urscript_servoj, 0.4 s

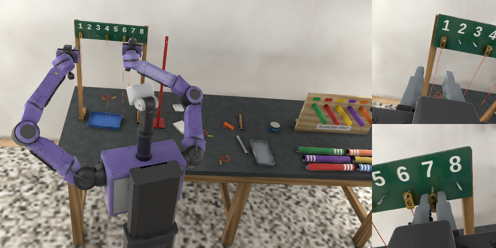R joints 130 19 90 75 -112 -98 99, 648 -110 1350, 95 -30 0, -30 -95 0, 13. L joints 149 49 71 90 -79 -50 49, 611 200 1348, 95 -30 -14, -30 -95 0, 32. Torso joints 622. Base. Camera -1050 407 2199, 70 -37 -60, -38 -92 13
servoj([2.2648, 0.3260, 1.5659, 1.3157, -1.9555, -1.7022, 1.7336]) # right
rq_move(220) # right
servoj([2.6020, 0.8545, 1.2333, 1.5719, -1.3714, -0.8661, 0.8552]) # left
rq_move(168) # left
set_torso([0.622])
set_base([0.000, 0.000, 0.0000])

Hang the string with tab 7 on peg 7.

servoj([2.2583, 0.3142, 1.5544, 1.2740, -1.9758, -1.6578, 1.7068]) # right
rq_move(255) # right
set_base([0.000, 0.000, 0.0001])
